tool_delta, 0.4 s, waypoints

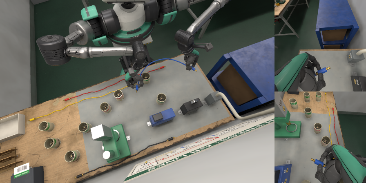R -45 636 292, 40 84 -36, -88 46 10, 0, tips 18 36 106, 18 57 108, 7 45 63, -10 43 55, -22 42 51. L 245 633 393, 0 89 -46, -67 -34 -66, 0, tips 18 -35 106, 19 -57 107, 6 -45 63, -10 -42 56, -22 -41 51. Base. Camera 1609, -7 92 39, 100 8 0

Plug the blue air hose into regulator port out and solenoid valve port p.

R508447616520479468499t504524483i506476481m500500500r500500500l501500500 L511565611481484536499t503477484i505524482m500500500r500499499l501501501 B500500500
